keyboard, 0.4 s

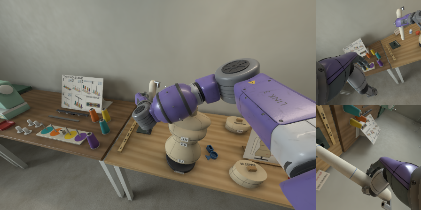R -35 311 511, 51 20 84, -85 0 52, 30, tips 16 24 124, 24 68 125, 6 68 125, -11 43 55. L -421 205 138, 0 100 0, 4 0 -100, 66, tips 15 -6 125, 24 -87 125, 6 -88 125, -10 -40 66. Base. Camera 647, 0 57 82, 100 0 0

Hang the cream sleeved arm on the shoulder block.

R> a13 f40 s86 i8 q8 l4 x15
